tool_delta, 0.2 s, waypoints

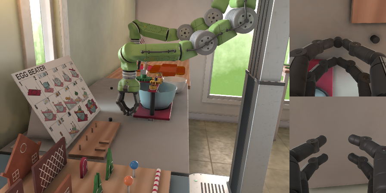R -55 317 1580, 0 100 0, -27 0 -96, 35, tips 18 -26 146, 18 26 147, -18 26 147, -18 -26 147. L -58 398 1026, 0 100 0, -99 0 14, 10, tips 18 13 146, 18 -13 146, -18 -6 145, -18 5 145. Base. Camera 1269, 1 31 95, 100 -3 0

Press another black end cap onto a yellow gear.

R500500500500500500499t500500500i500500500m500500500r500500500 L468496456500500501490t500487494i500520491m500516492r500483491 B500500500
